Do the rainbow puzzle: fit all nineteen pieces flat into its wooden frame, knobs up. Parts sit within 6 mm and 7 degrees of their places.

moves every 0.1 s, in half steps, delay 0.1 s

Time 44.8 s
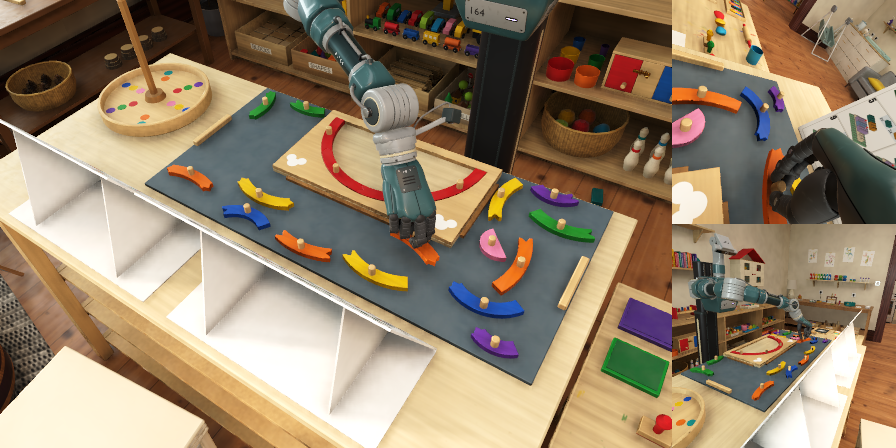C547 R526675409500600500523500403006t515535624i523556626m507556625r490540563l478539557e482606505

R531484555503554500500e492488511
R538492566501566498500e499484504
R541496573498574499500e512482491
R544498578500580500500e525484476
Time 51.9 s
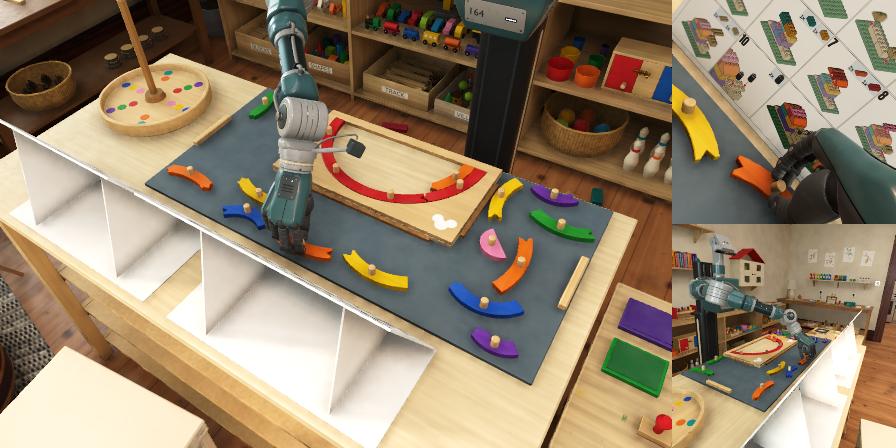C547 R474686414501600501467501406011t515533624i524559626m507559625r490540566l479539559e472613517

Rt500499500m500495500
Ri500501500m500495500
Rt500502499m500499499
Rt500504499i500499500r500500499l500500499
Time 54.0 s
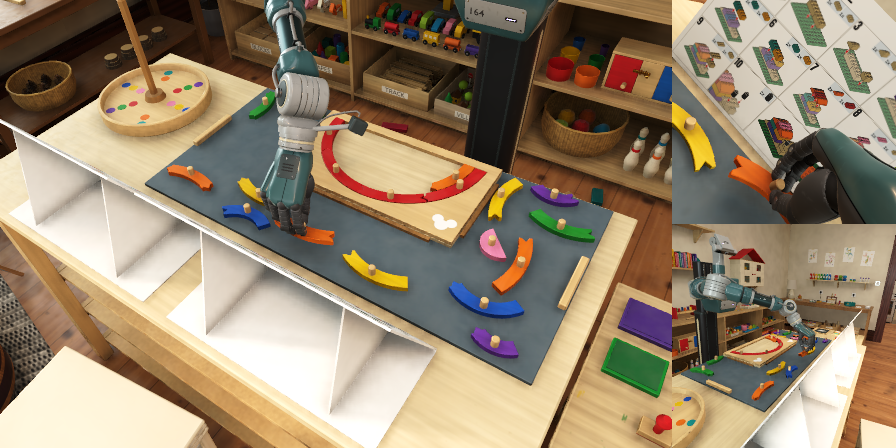C547 R477674417501600501469501405005t515536624i524559625m506553625r490540563l478539557e471605520

R581482555500484500500
R597492567500482500500e484482538
R605496570500480500500e487484535
R608500573500478500500e490490527
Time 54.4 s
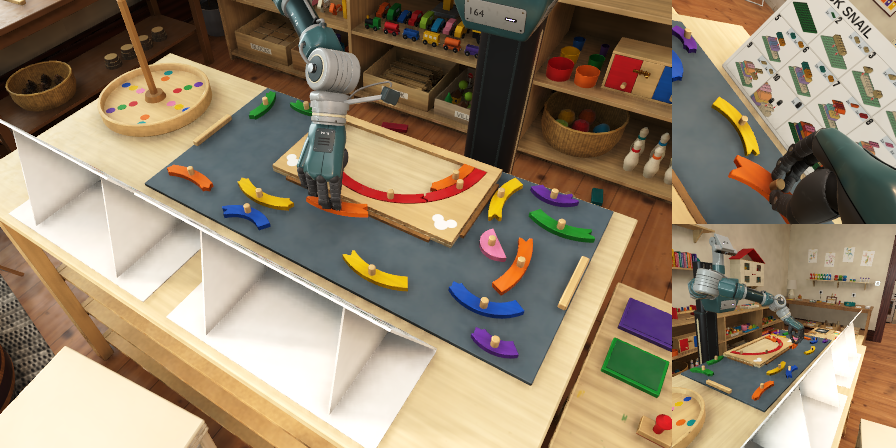C547 R496672430500600500482500402005t515536624i524559625m506553625r490540563l478539557e467601528

R606500571500478500500e493496520
R600500569500480500500e495498514
R591502562501482498500e498502506
R567516544501488498500e498510499
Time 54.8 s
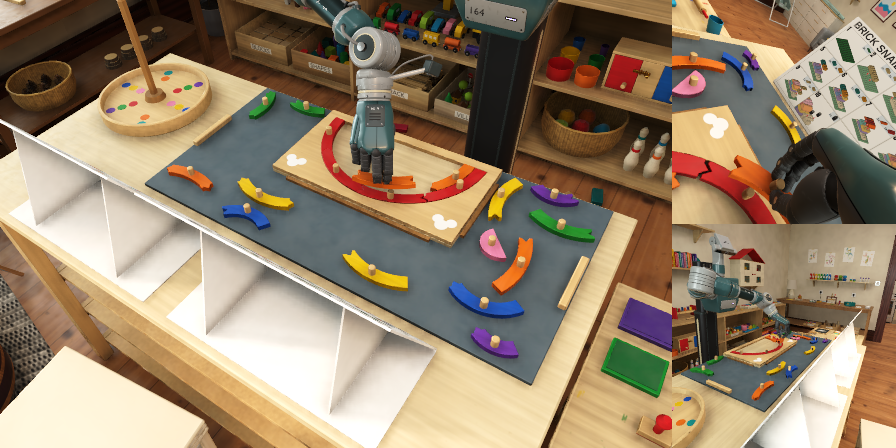C547 R517672445500600499497499400005t515536624i524559625m506553625r490540563l478539557e466600532

R543528527502492501500e500514493
R520520513
R508506503501498498500
hold
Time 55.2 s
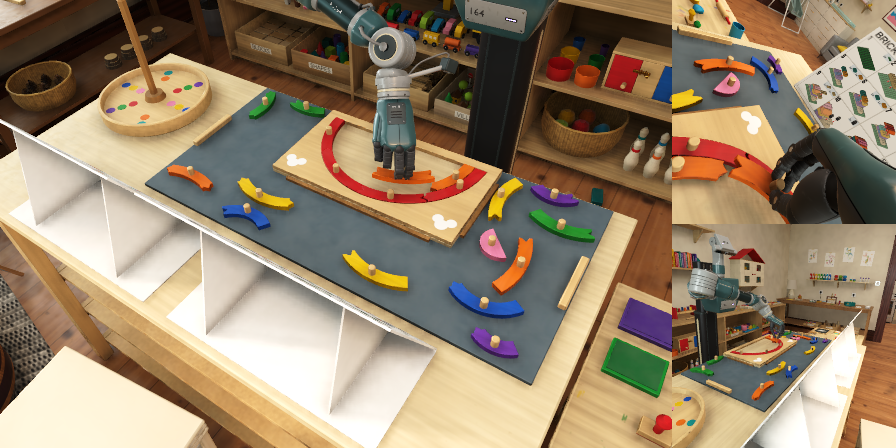C547 R523675449500600500501500400005t515536624i524559625m506553625r490540563l478539557e466602531

R502500501
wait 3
R503500500
hold
R502500501
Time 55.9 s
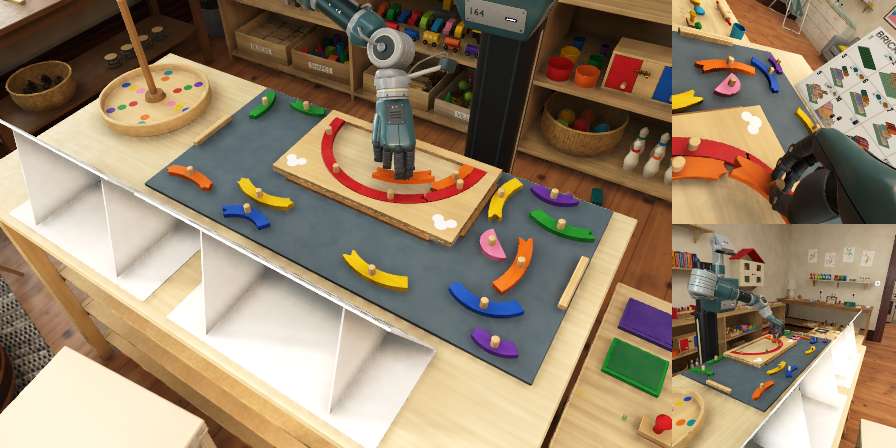C547 R522676449501600500501500400005t515536624i524559625m506553625r490540563l478539557e466603531

R502500501
hold
R503506500
R500514500
R500522500501500498500
R500522500
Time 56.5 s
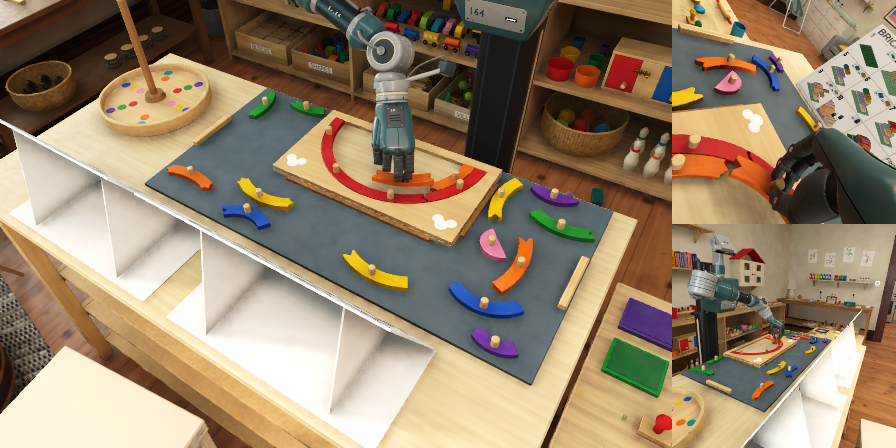C547 R522678449501600500501500400005t515536624i524559625m506553625r490540563l478539557e466604531

R502522501
R503522502
R504520501500498500500
R504512498
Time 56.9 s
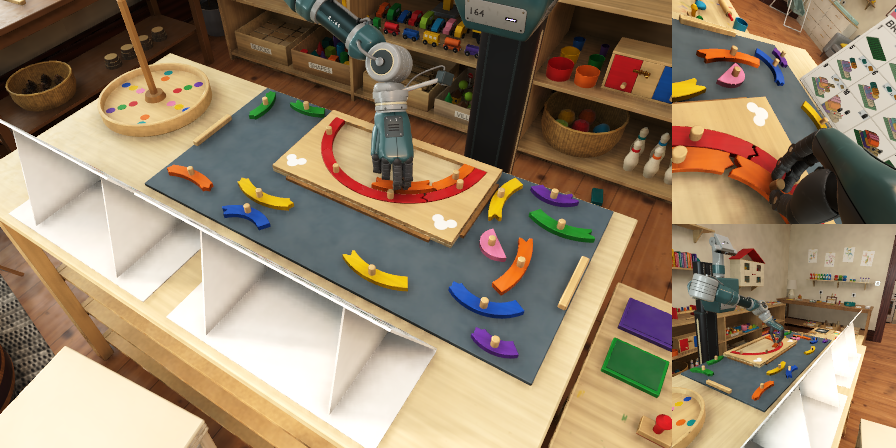C547 R522683449501600501501501400005t515536624i524559625m506553625r490540563l478539557e466607530

R506506499500496500500
R507502498499494502500
R510502497499494502500
R510500497500496500500
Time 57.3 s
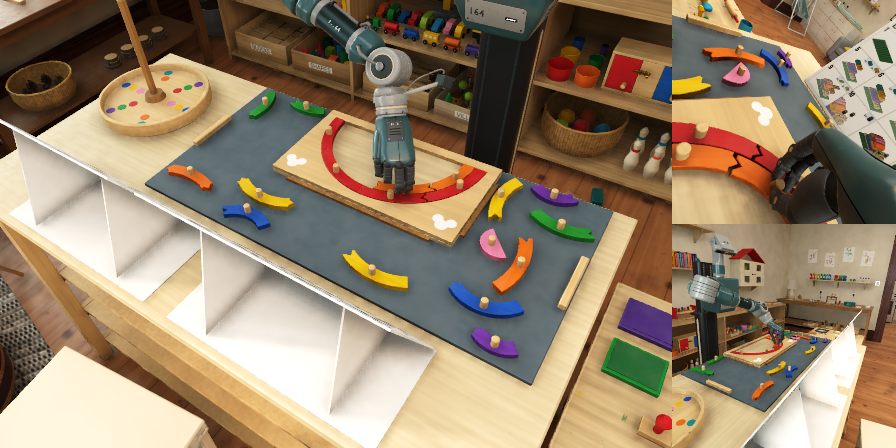C547 R523684448501600500504500400005t515536624i524559625m506553625r490540563l478539557e466608530

R507500498500496500500
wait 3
R504502501t500501500i500499500
Rt500499500i500499500
Ri500501500m500501500
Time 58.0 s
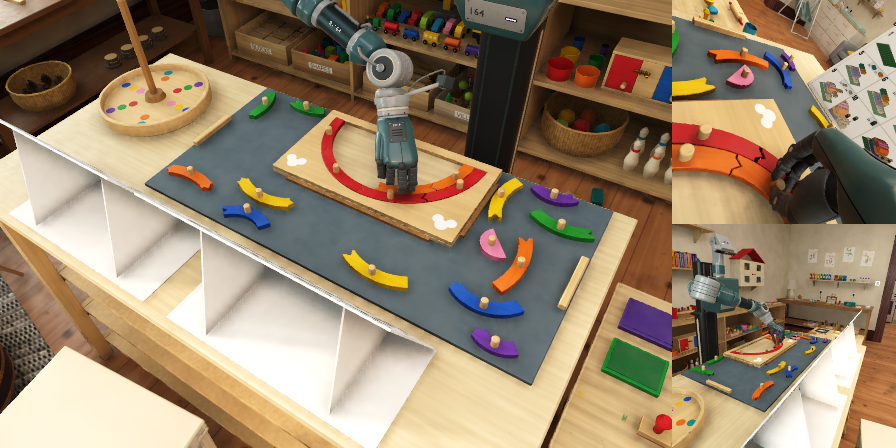C547 R524685448501600500507500400007t515534624i523558625m506553625r490540563l478539557e466609529

Rt500499500i500502500m500502500
R502494501t500498500i500504500m500503500
R502484501t500497500i500505500m500504500e502482501
R503468500t500496500i500505500m500509500r500500501l500500501
R502460501500502500500i500503500r500500502l500500502
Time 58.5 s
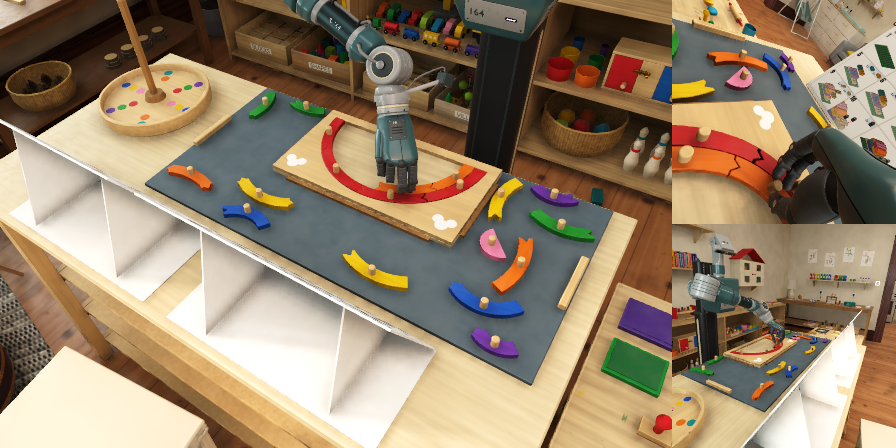C547 R524681448501600500507500400015t515531624i523564625m506559625r490540563l478539557e466605529

R488462503500508500500t500498500
R468470506500518500500m500502500r500500502
R438482514502538501500l501500501
R409490519502554501500e486500542
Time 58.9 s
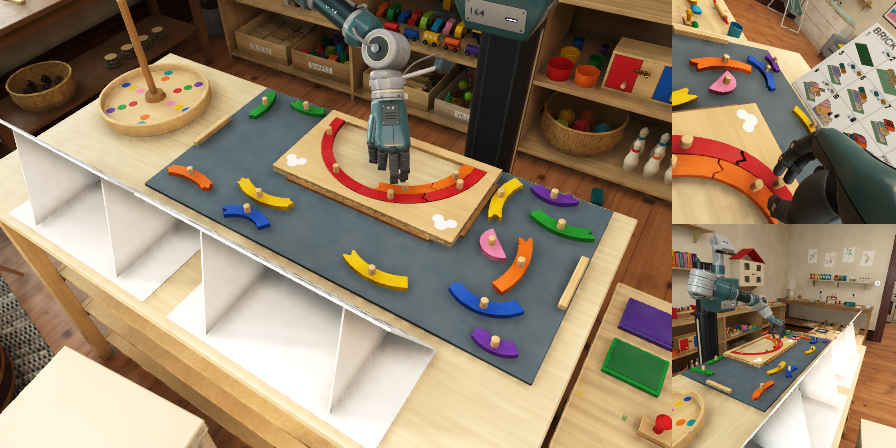C547 R516675449501600501491501400020t515529624i523565625m506564625r490540566l479539559e465603534

R389496522500564500500e485498551
R382498525500570500500e488504543
R379500525502572501500e490506537
R381500523502572501500e493502530
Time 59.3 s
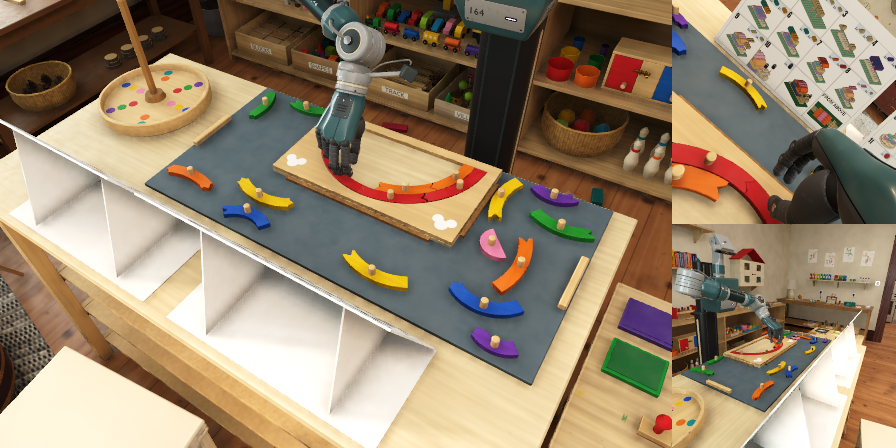C547 R491674454502600500444501417020t515529624i523565625m506564625r490540566l479539559e462603544

R381500523500570503500e496508519
R379498525500570503500e496504515
R379500525502572501500e498502506
R381500523502572501500e500504497
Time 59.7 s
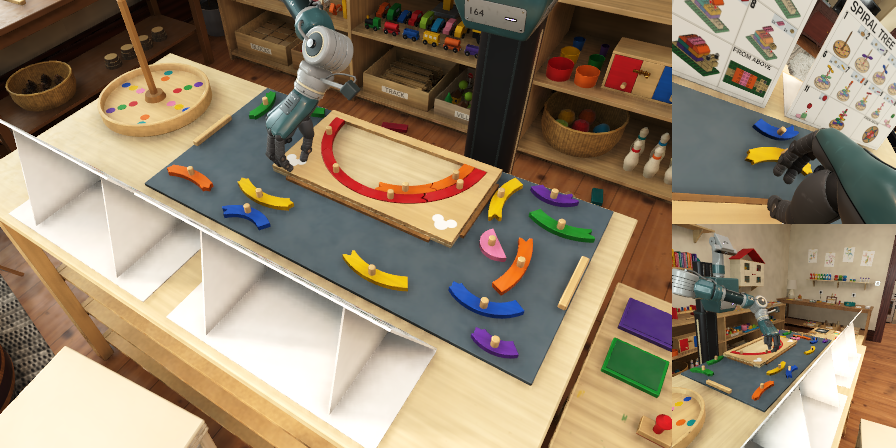C547 R464674459501600499409501458020t515529624i523565625m506564625r490540566l479539559e461604548

R381500523502572501500e501506488
R379498522502572501500e503512480
R379498522502570501500e505512469
R382500525500570503500e508512459
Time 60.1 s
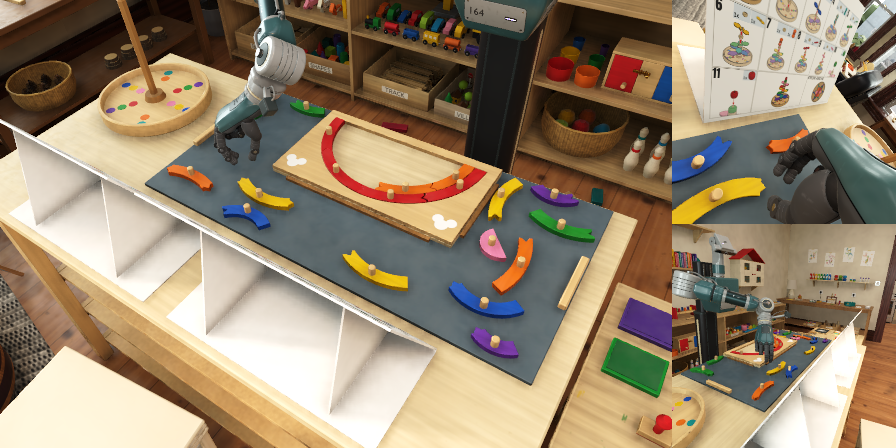C547 R440674463501600500400501504020t515529624i523565625m506564625r490540566l479539559e461605545

R388502524500566503500e511516448
R400508521502560501500
R428522516502544501500
R458534509500526503500
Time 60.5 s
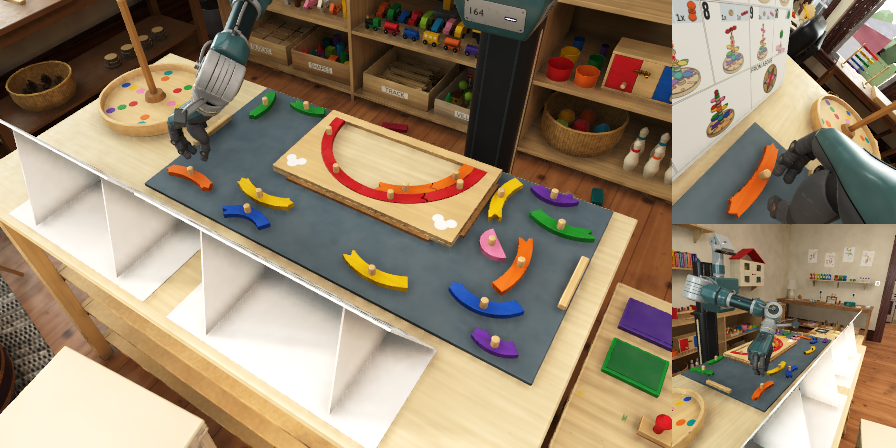C547 R416676468501600500413501549020t515529624i523565625m506564625r490540566l479539559e464608535

R482524504499512502500
R497508500
hold
hold
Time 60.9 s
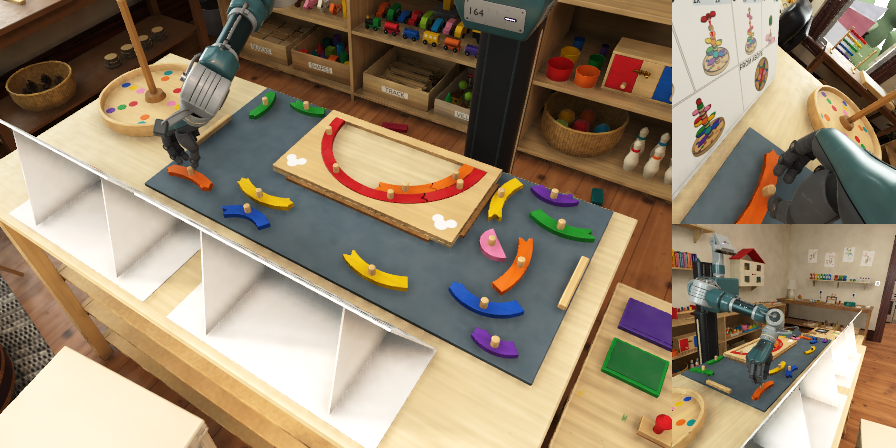C547 R412681468501600499417501556020t515529624i523565625m506564625r490540566l479539559e465613531

hold
hold
hold
R503496500
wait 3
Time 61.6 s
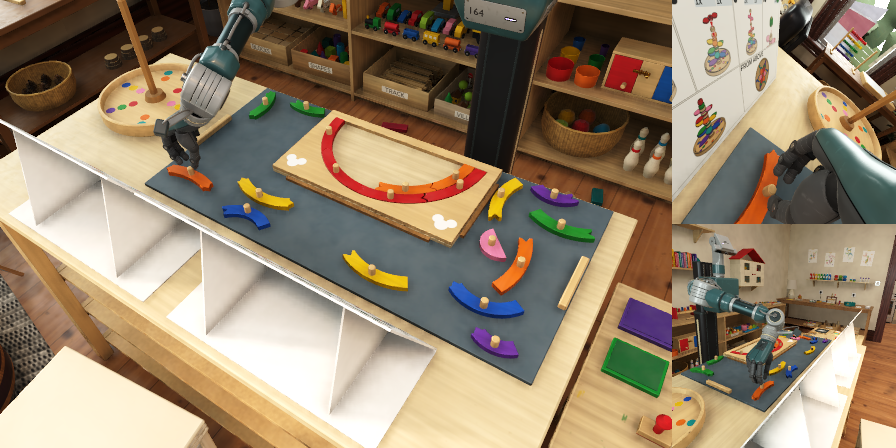C547 R412680468500600499417501556020t515529624i523565625m506564625r490540566l479539559e465613530

R503508502
R504518501
R504524501
R503522500t500502500i500498500m501498500
R502514501t500504500i500496500m501496500
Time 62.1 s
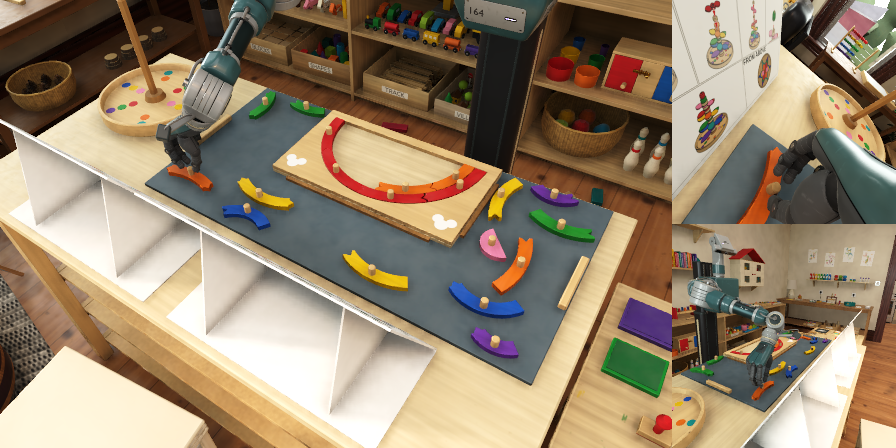C547 R413685468501600500417501556020t515529624i523565625m506564625r490540566l479539559e466615530

R502504501t500504500
R503500502t500504500i500496500m500496500
Rt500504500i500496500m500496500
Ri500496500m500496500
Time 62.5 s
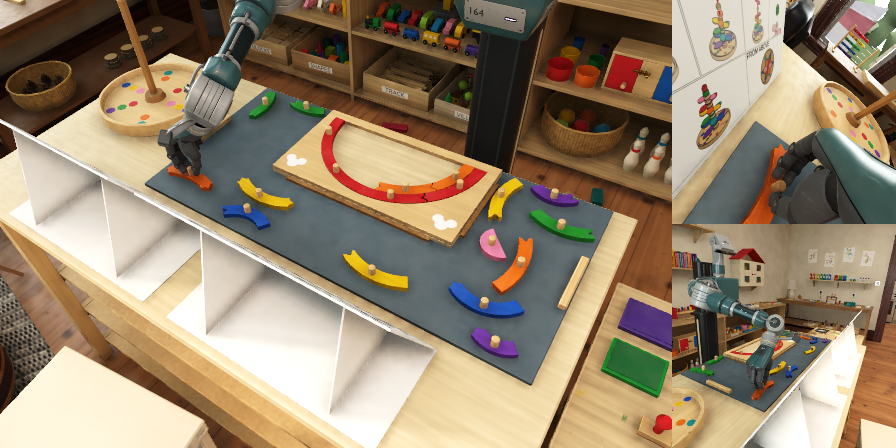C547 R412686468500600499417501556010t515534624i523560625m507559625r490540566l479539559e466616530

Rt500504500i500496500m500496500
Rt500499500i500501500m500498500
Rt500503499i500499499m499500499r500500499
Rr500500498l500500499
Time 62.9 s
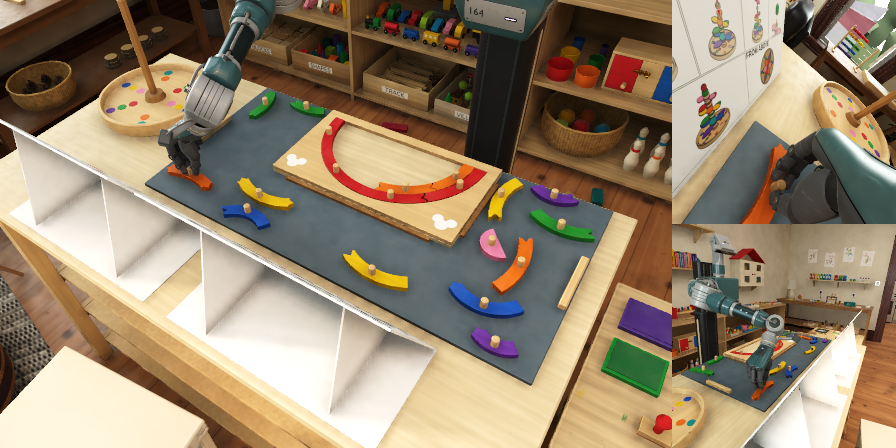C547 R412686468500600499417501556008t515535624i524558625m506557625r490540566l479539559e466616530

R503498500t500504499i500498500m500499500l500500498
Rr500500498
R504496501i499498500
R504494501l500500499
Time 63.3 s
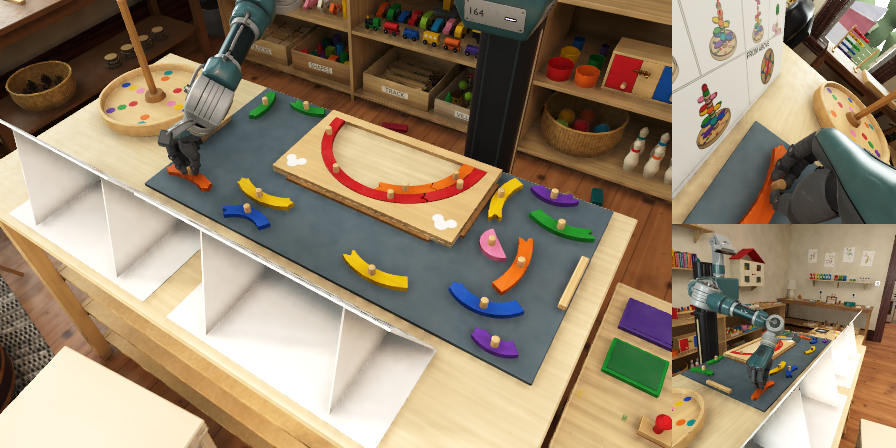C547 R413686468500600499417501556006t515536624i524558626m506557625r490540563l479539557e466616530

R502494501
R502494501
R503488500
R504478501
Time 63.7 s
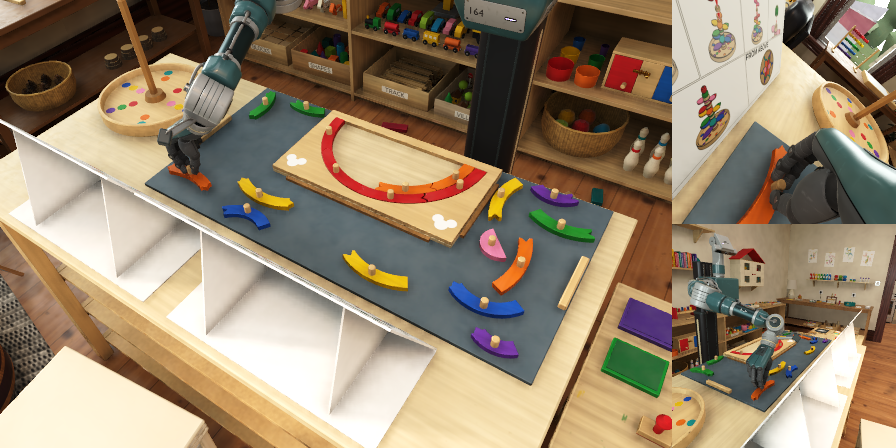C547 R412685468500600500417501556006t515536624i523558626m506557625r490540563l479539557e466615530

R503460502
R504446501502498501500e501474506
R514450501500490500500e496466515
R528460499500476500500e491472533
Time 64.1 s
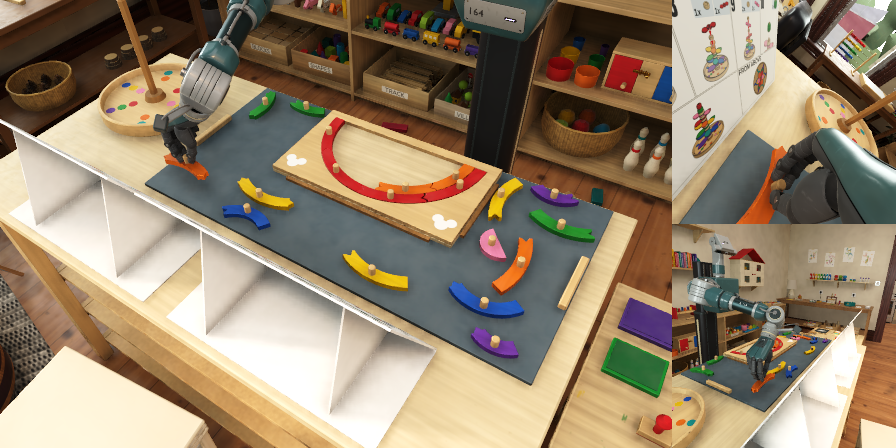C547 R414675468500600500415500553006t515536624i523558626m506557625r490540563l479539557e465609532

R552472496500454500500e484478555
R574484495500432500500e482478574
R589492494500418500500
R598496493498412499500
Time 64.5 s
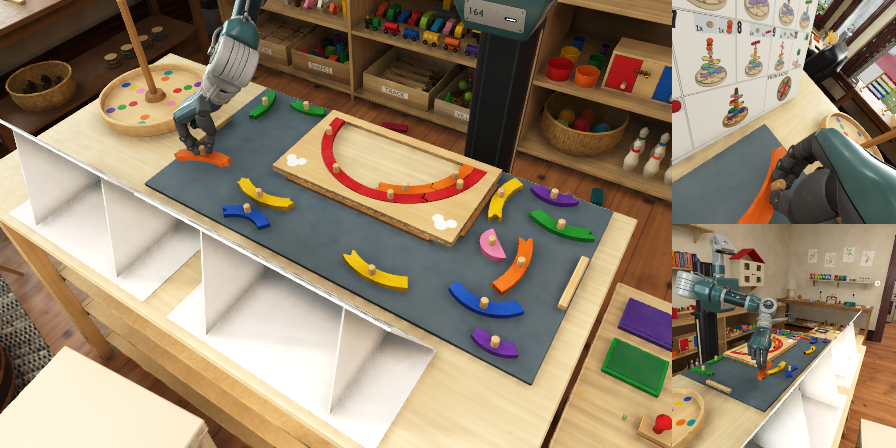C547 R428672467500600500400500510006t515536624i523558626m506557625r490540563l479539557e461605547

R600498492498410499500
R598498493498410499500e495502564
R598498493500410500500e498500556
R599498491500408500500e500504547
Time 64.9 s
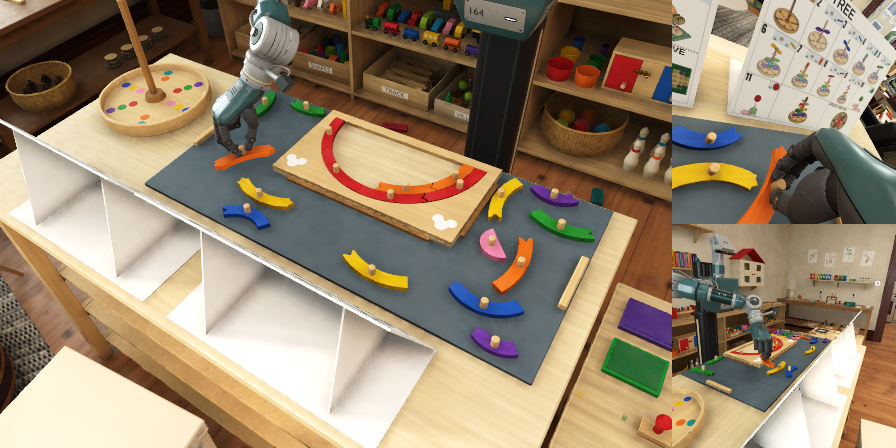C547 R449671466500600500416500445006t515536624i523558626m506557625r490540563l479539557e460604562

R598500493500408497500e501506543
R598500493500410497500e501504533
R598500493500410497500e501502516
R599498491500410497500
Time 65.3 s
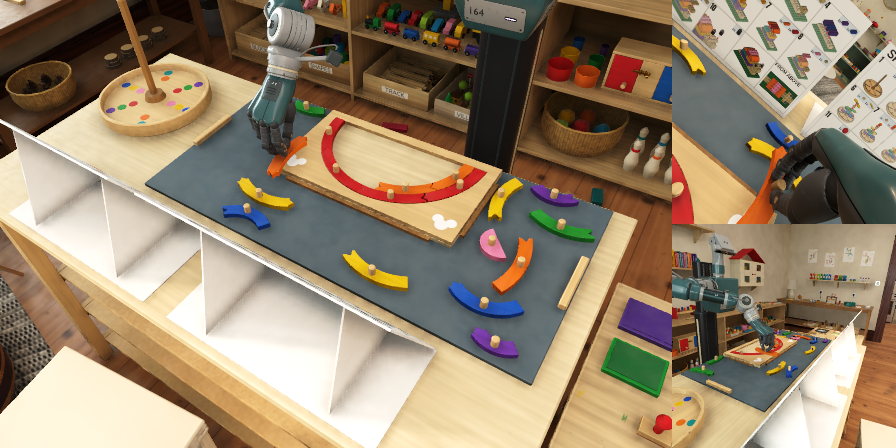C547 R470672465501600501470501405006t515536624i523558626m506557625r490540563l479539557e460605568

R597498490498410499500
R597500490500410500500
R592500491501414498500
R583502492501422498500
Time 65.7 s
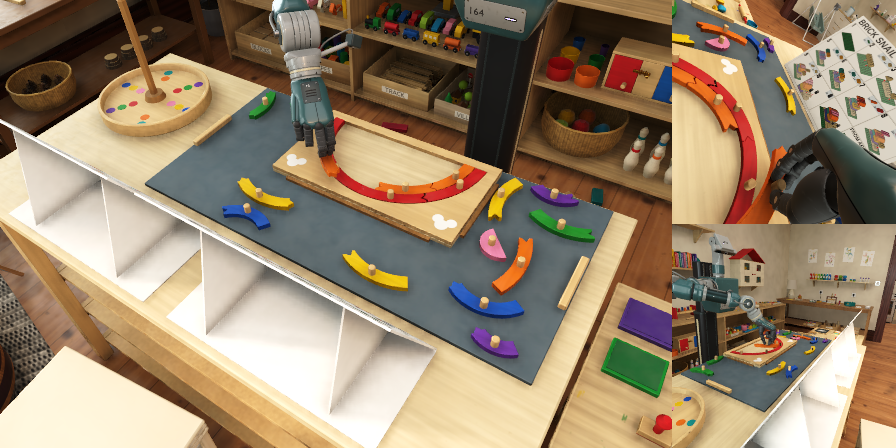C547 R490671464500600502535502406006t515536624i523558626m506557625r490540563l479539557e460606563

R562514494500444497500e500512460
R540526497500466497500
R520520500500484500500
R507506500500494500500
